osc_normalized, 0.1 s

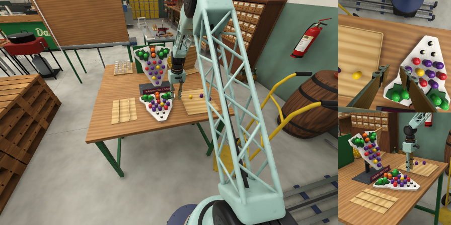R 891 -66 915, -1 1 -100, 0 100 1, 40. Camera 60 191 1591, 69 -17 -70, -23 -97 0

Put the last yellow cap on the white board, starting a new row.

[0.053, -0.133, 0.001, 0.000, 0.000, 0.000, 0.55]
